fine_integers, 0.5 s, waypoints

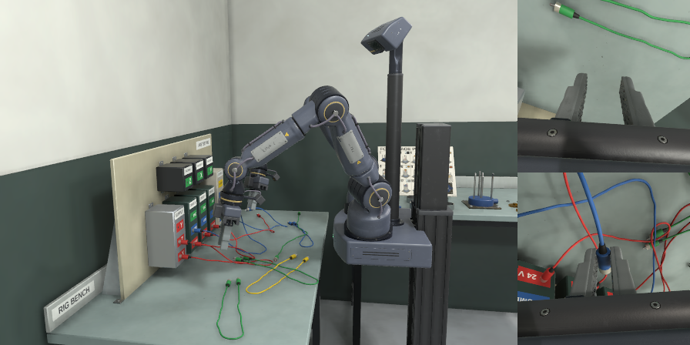R 505 -51 153, 15 35 -93, -72 68 15, 13. L 488 427 164, 20 9 -98, -42 91 0, 34. Base. Camera 142 1599 574, 19 -97 -16, -98 -19 -2
50541,-5140,15321,-10843,26246,3956,1328,48755,42658,16350,-6271,28609,649,3415,0,0,0

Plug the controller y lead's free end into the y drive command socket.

57125,5745,13958,-1601,27742,3044,0,48745,42751,16305,-6272,28615,627,3415,-2,3,0
